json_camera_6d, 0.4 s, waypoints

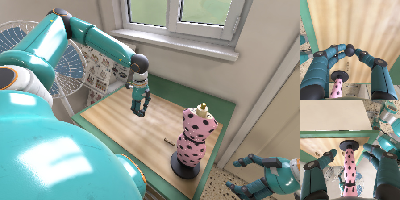R 265 231 413, -46 45 77, -56 52 -64, 64, tips 0 -41 145, 12 40 147, -12 40 147. L -37 51 639, 1 78 63, 58 -52 63, 21, tips 0 20 145, 12 -17 146, -12 -18 146. Base. Camera 564, -1 -78 -63
{"right": {"position": [0.265, 0.231, 0.413], "rotation": [0.692, 0.722, -0.014, -0.560, 0.524, -0.641], "gripper": 0.064, "thumb": [0.000, -0.041, 0.145], "index": [0.012, 0.040, 0.147], "middle": [-0.012, 0.040, 0.147]}, "left": {"position": [-0.037, 0.051, 0.639], "rotation": [-0.812, -0.360, 0.460, 0.584, -0.518, 0.625], "gripper": 0.021, "thumb": [0.000, 0.020, 0.145], "index": [0.012, -0.017, 0.146], "middle": [-0.012, -0.018, 0.146]}, "base": [0.000, 0.000, 0.000]}

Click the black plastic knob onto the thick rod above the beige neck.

{"right": {"position": [0.265, 0.232, 0.413], "rotation": [0.691, 0.723, -0.015, -0.561, 0.523, -0.642], "gripper": 0.065, "thumb": [0.000, -0.041, 0.145], "index": [0.012, 0.040, 0.147], "middle": [-0.012, 0.040, 0.147]}, "left": {"position": [0.019, 0.003, 0.521], "rotation": [-0.812, -0.362, 0.458, 0.584, -0.514, 0.629], "gripper": 0.006, "thumb": [0.000, 0.012, 0.142], "index": [0.012, -0.011, 0.145], "middle": [-0.012, -0.012, 0.145]}, "base": [0.000, 0.000, 0.000]}
